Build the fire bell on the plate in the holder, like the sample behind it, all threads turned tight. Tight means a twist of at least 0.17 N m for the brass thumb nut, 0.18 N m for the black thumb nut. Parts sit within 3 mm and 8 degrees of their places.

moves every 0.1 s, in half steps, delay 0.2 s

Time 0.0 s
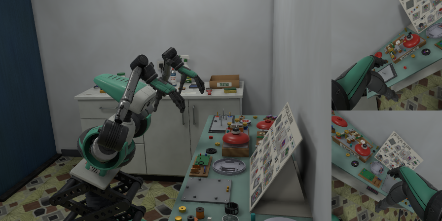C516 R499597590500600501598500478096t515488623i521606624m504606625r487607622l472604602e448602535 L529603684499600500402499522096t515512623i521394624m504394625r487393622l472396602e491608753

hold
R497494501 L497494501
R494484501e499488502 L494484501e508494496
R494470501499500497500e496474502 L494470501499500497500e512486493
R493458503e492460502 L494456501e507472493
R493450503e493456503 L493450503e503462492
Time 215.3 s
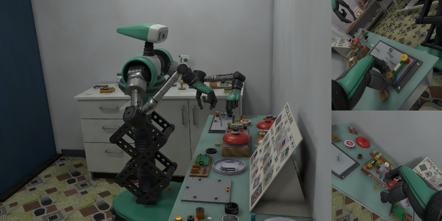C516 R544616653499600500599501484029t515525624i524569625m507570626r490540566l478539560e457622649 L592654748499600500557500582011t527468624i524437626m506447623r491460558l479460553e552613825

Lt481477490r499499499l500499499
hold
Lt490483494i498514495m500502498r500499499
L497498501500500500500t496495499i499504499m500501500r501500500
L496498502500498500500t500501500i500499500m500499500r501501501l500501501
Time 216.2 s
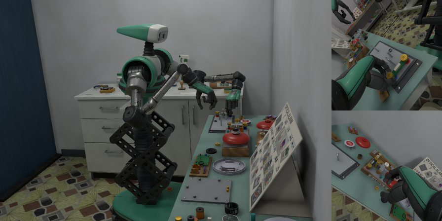C516 R544616653499600500599501484029t515525624i524569625m507570626r490540566l478539560e457622649 L592654749500600500556500583014t528469624i524435626m505446624r491459557l478460552e552613826

Lt492508500m501484501l500500502
Lt491505501i500498500m501483502r499499504l501501505
Lt493501501m501492502r499500504l500501504
Lt495499501m501500501l500500503
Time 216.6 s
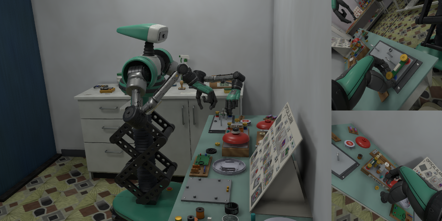C516 R544616653499600500599501484029t515525624i524569625m507570626r490540566l478539560e457622649 L592654749500600500555500584029t522476624i524430625m505433624r491459559l478460554e551613826

Lt497499500r500500502l500500502e494510494
Lr500500502e488524485
L500498500r500500502e482534476
Lr500500502l501500501e481536471
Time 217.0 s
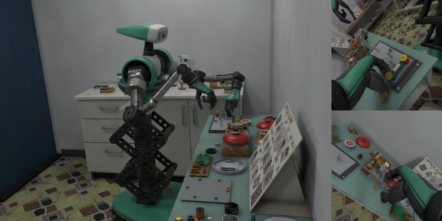C516 R544616653499600500599501484029t515525624i524569625m507570626r490540566l478539560e457622649 L592654749500600500555500584031t516476625i524431626m506430626r490459563l478461558e550615825

Le479534470
Le481528471
L499500502
hold
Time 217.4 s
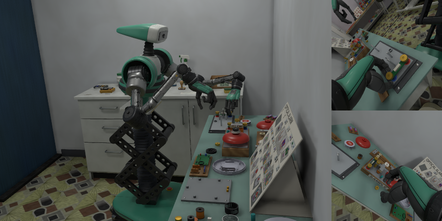C516 R544616653499600500599501484029t515525624i524569625m507570626r490540566l478539560e457622649 L592654749499600500555500584030t515476625i524431626m506431625r490459565l479461559e547622819

hold
hold
L502496501
L501474503
L498450513500494500500
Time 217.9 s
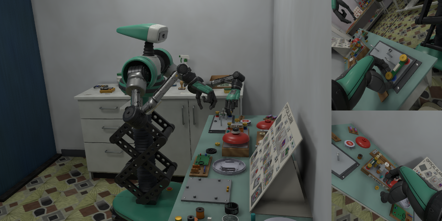C516 R544616653499600500599501484029t515525624i524569625m507570626r490540566l478539560e457622649 L592654749499600500555500583030t515476625i524431626m506431625r490459566l479461559e546623818

L498442542500474500500
L498450575500450500500
L496458596500436500500e459532590
L495460602500432500500
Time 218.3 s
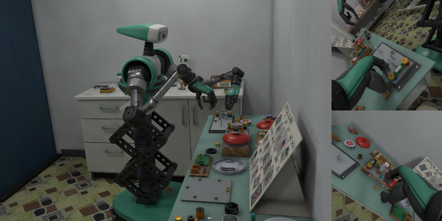C516 R544616653499600500599501484029t515525624i524569625m507570626r490540566l478539560e457622649 L592646752500600500549500587030t515476625i524431626m506431625r490459566l479461559e546622822

L496462600500432500500
L496462600502434501500
L496462600501434503500
L497462602499434502500
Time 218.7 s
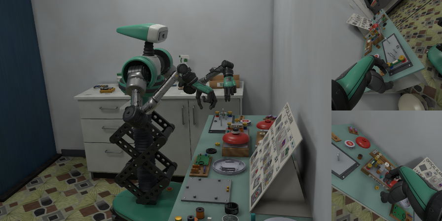C516 R544616653499600500599501484029t515525624i524569625m507570626r490540566l478539560e457622649 L591637774500600500499500600030t515476625i524431626m506431625r490459566l479461559e534628845

L496464603500434500500
L495462602502434501500e452496554
L496462600502434501500
L497462599502434501500
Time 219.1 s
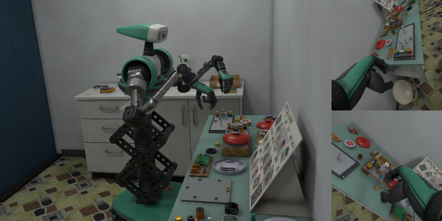C516 R544616653499600500599501484029t515525624i524569625m507570626r490540566l478539560e457622649 L590629795500600500454500589030t515476625i524431626m506431625r490459566l479461559e523628859

L496464600502434501500
L496464600502434501500
L498468590502442501500
L499474574501452503500e484488521
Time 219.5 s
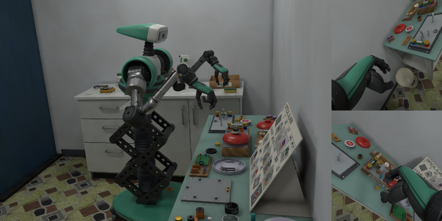C516 R544616653499600500599501484029t515525624i524569625m507570626r490540566l478539560e457622649 L589621816500600500419500558030t515476625i524431626m506431625r490459566l479461559e515626866

L498484542501472503500e492488516
L499494516
hold
hold
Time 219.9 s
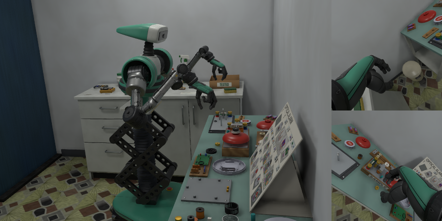C516 R544616653499600500599501484029t515525624i524569625m507570626r490540566l478539560e457622649 L588617828499600500406500533030t515476625i524431626m506431625r490459566l479461559e513625869

hold
B499497503
B497492509
B494486517
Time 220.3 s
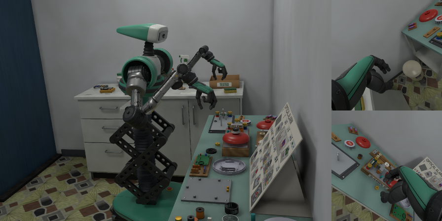C516 R544616653499600500599501484029t515525624i524569625m507570626r490540566l478539560e457622649 L588617828499600500406499533030t515476625i524431626m506431625r490459566l479461559e513624869

L498496496501500498500 B492480523
B490474529
B488469535
B486464541
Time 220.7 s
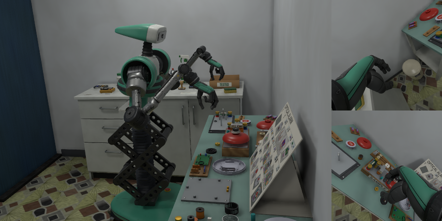C516 R546616652499600500599501489029t515525624i524569625m507570626r490540566l478539560e459622642 L581617830499600500404499528030t515476625i524431626m506431625r490459566l479461559e502624865

B485460546
B484456551
B483453555
B482449557
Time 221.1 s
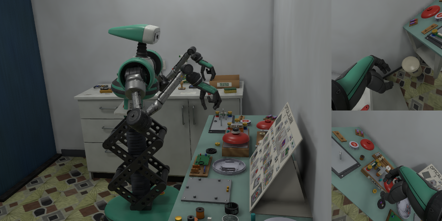C516 R549616650499600500600501499029t515525624i524569625m507570626r490540566l478539560e463622633 L566617830499600500402499519030t515476625i524431626m506431625r490459566l479461559e486624858

B481447559
B481446561
B481446562
B481446562
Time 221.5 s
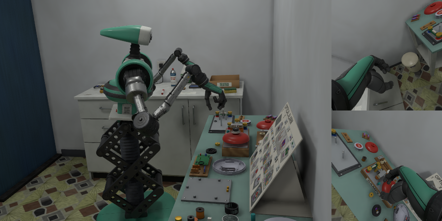C516 R556616647499600500599501517029t515525624i524569625m507570626r490540566l478539560e476622612 L540617827499600500400499500030t515476625i524431626m506431625r490459566l479461559e452624838

B481446561
B481448560
B482450557
B483453554
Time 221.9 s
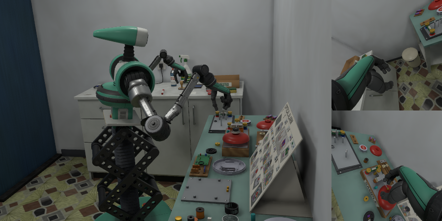C516 R563616645500600500594501534029t515525624i524569625m507570626r490540566l478539560e491622598 L516617820499600500401499483030t515476625i524431626m506431625r490459566l479461559e428624815

B484456550
B485460546
B487465540
B489470534
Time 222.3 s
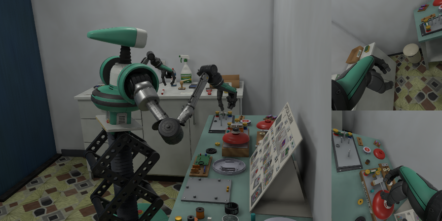C516 R569616645500600500589501546029t515525624i524569625m507570626r490540566l478539560e501622589 L499616811499600500405499470030t515476625i524431626m506431625r490459566l479461559e414624798

B491475528
L501502503 B492481522
B494487516
B497493509
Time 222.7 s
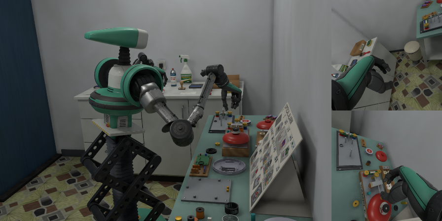C516 R573616645500600500583501556029t515525624i524569625m507570626r490540566l478539560e513622582 L486616803499600500409499459030t515476625i524431626m506431625r490459566l479461559e402624780

hold
hold
hold
hold
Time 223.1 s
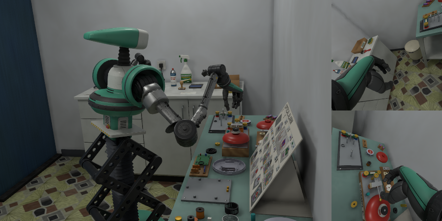C516 R574616645500600500582500558029t515525624i524569625m507570626r490540566l478539560e515622581 L483616801499600500410499457030t515476625i524431626m506431625r490459566l479461559e400624777

hold
R521512509500512500500t500497500i500503500m500502500
R546524521500522500500t500492500i500509500m500507500
R564534530500530500500t500487500i500514500m499513500
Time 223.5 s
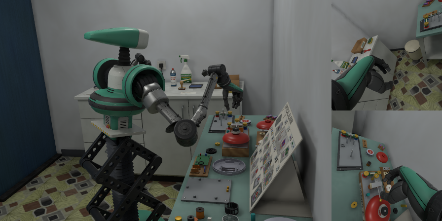C516 R574616645500600500582500557030t515525624i524569625m507570626r490540566l478539560e515622582 L483617801499600500410499457030t515476625i524431626m506431625r490459566l479461559e401624777

R567538533500534500500t500483500i500516500m499516500
R569540534501538498500t500486500i500513500m500513500
R572540533501538498500
R573540534501536498500
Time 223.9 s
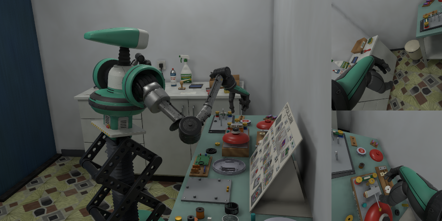C516 R587623651499600499592501538060t515509625i524585626m506585626r490540566l478539560e522620586 L483617801499600500410499457030t515476625i524431626m506431625r490459566l479461559e401624777

R572540536500536500500
R570540535498538499500
R570540535499538497500
R570540535501536498500
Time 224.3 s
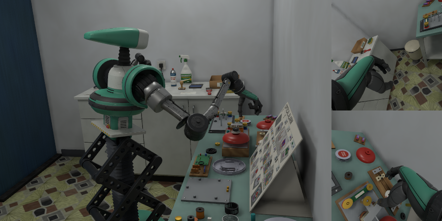C516 R600630657499600500599501517071t515504624i524590626m507589626r490540566l478539560e527621595 L483617801499600500410499457030t515476625i524431626m506431625r490459566l479461559e400624777

R572540533501536498500
R573540534501538498500
R569542534499536497500
R548544525499526497500
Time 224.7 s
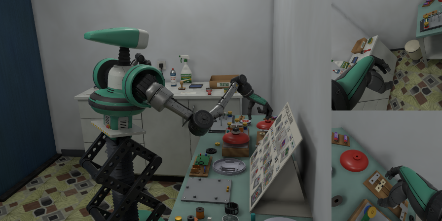C516 R616640665499600500599501488071t515504624i524590626m507589626r490540566l478539560e535621615 L483617801499600500410499457030t515476625i524431626m506431625r490459566l479461559e400624777

R528542516499514497500
R511528505
R503510502500502500500
hold
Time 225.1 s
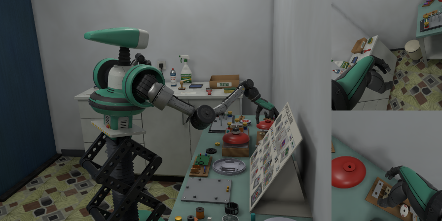C516 R625648670499600500596501472071t515504624i524590626m507589626r490540566l478539560e536620624 L483617801499600500410499457030t515476625i524431626m506431625r490459566l479461559e400624777

hold
R500516500
R500532500
R497540501498500499500
